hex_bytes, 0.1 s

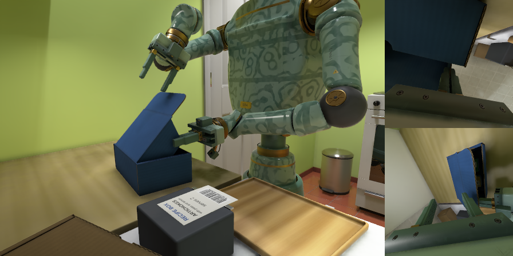R -109 4 692, -47 83 -29, 74 55 39, 62. L -47 161 608, -83 10 -55, 56 3 -83, 2. Base. Camera 279, -1 20 98, 100 3 0

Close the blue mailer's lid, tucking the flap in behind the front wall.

7E48998257FC8057FC700800800800800800800FFF800800800
